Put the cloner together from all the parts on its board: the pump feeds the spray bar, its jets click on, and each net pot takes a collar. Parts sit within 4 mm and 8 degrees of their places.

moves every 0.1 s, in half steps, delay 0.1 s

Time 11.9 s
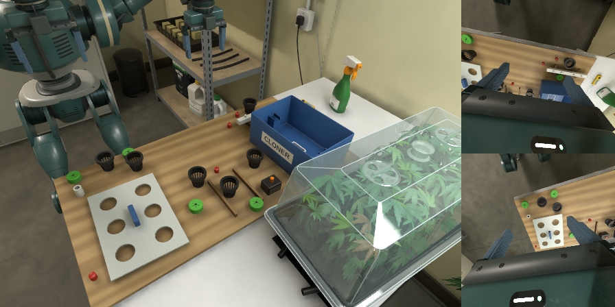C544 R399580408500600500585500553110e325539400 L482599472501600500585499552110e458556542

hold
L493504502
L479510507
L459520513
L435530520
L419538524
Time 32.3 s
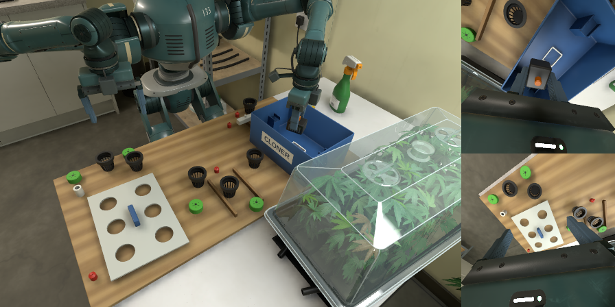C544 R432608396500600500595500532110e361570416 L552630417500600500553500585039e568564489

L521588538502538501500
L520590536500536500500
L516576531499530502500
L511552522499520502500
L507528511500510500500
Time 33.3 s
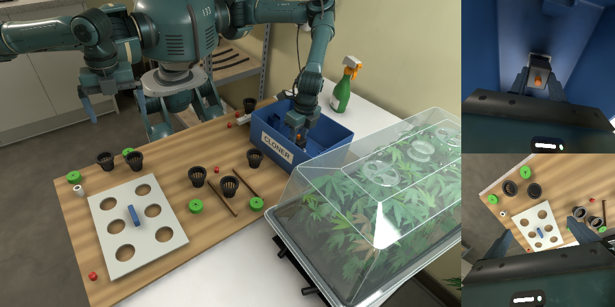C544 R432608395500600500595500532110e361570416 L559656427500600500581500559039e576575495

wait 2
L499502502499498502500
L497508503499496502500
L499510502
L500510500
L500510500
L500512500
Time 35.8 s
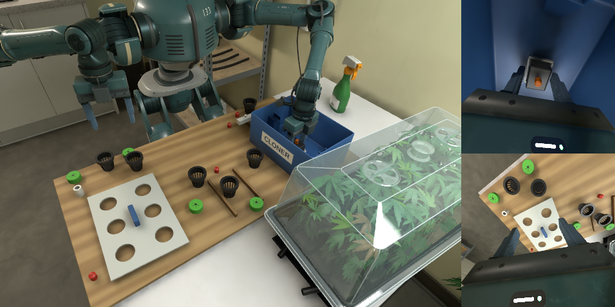C544 R425616392502600494596500528071e355578421 L558662427500600500580500560052e576579495

R439570474484512495465 L502466501
R437572473483512496500 L506440502500498500500e502466514
R437572473483514496500 L513418503500496500500e502456520
R436570471483514496500 L525406507500494500500e504456527
R437570473483512496500 L535408510500494500500e506462531
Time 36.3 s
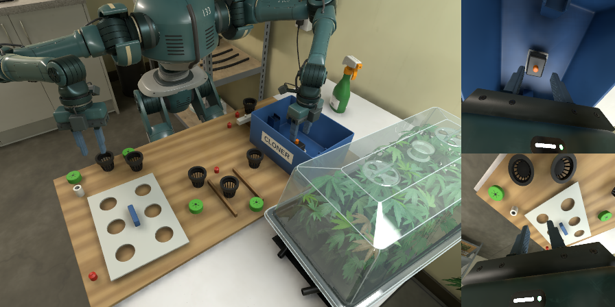C544 R408636385504597478599500516036e343595437 L561645428500600500578500562052e577570499

R439568474483512499500 L547418512500492500500e506468533
R443562475484512500500 L556430517500488500500
R457546481488510498500e489526542 L572454522500484500500
R473528489493506499500e493520528 L584476526500482500500
R488514493496502499500 L594494530503480500500
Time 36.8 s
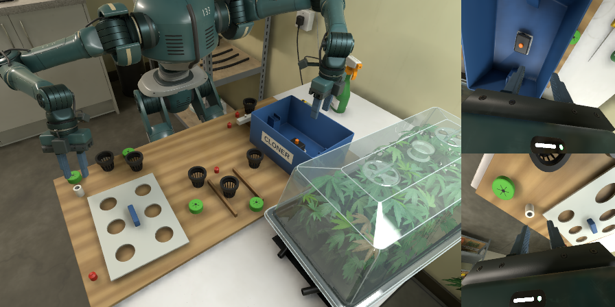C544 R395650380503594467600500507036e339602449 L575630433499600499572501570052e579565507

L597500529501480498500
R498502499 L599504531501480498500
L599506531500480500500
L594508530500480500500
L587510529500480500500e503508503
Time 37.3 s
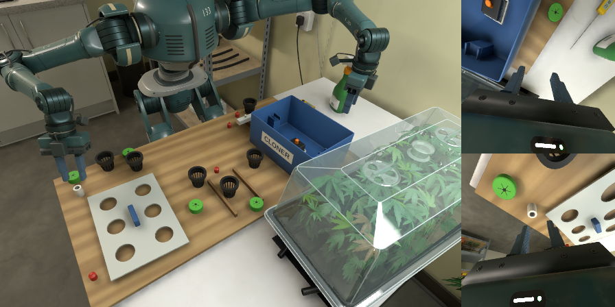C544 R394651379503594466600500507036e339603451 L603630442499600500556501583052e582570513

L563508520501486498500
L541504510500492497500
L519502505
L509500502500498500500
hold
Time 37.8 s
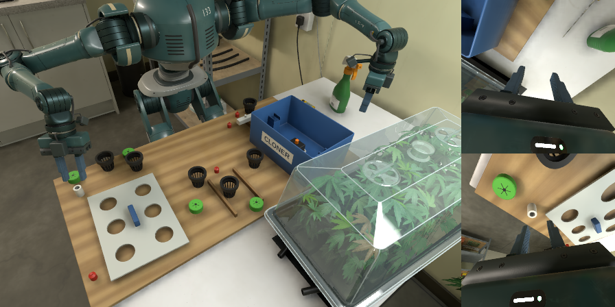C544 R394651379503594466600500507036e339603451 L614632445500600500550500587052e582571513

L500500500
hold
hold
hold
R490510500
R483526499
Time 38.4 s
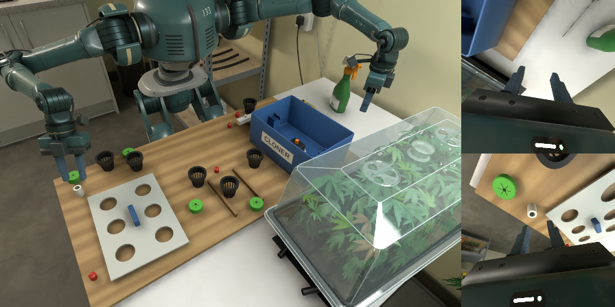C544 R394651379503594466600500507036e339603451 L614632445500600500549500587052e582571513

R486552502e495490509
R496570502e497472495
R500558503e499472489
R500532500e500482490
R500512500
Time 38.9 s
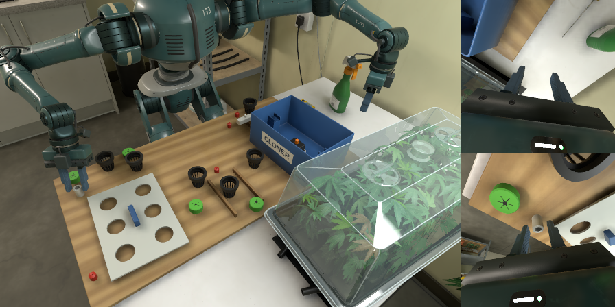C544 R392663380502594466600500507036e338599451 L614631445500600500549500587052e582571513

hold
hold
R500500500500500500464
hold
hold
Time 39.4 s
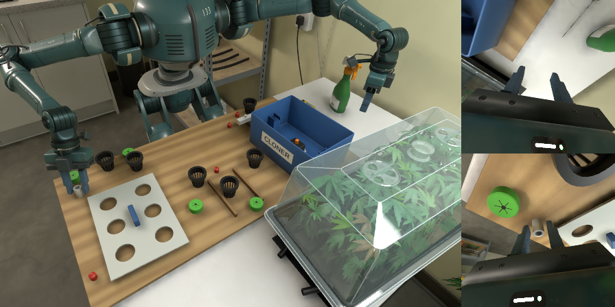C544 R392665380502594466600500507029e338598450 L614632445500600500549500587052e582571513

hold
hold
hold
R502496501
R506482502
R515468504
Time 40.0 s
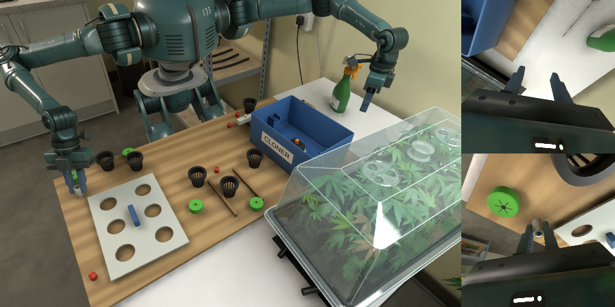C544 R392664380502594466600500507021e338598450 L614632445500600500549500587052e582571513

R537456512500496500500
R560450518500490500500
R585456525500488500500
R599470531500486500500
R606478534500486500500
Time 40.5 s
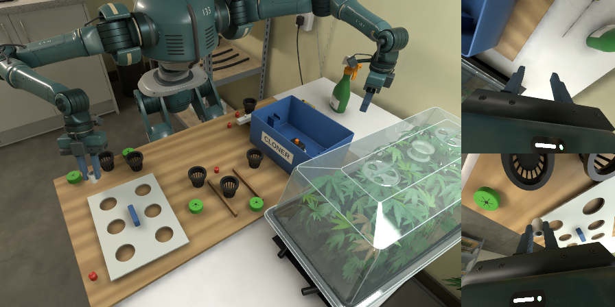C544 R407653384505594466599500513021e340596444 L614631445500600500549500587052e582571512

R607478532501484498500
R607478532503484500500
R605480533503486500500e573448410
R605480533500486500500
R605476533500486500500
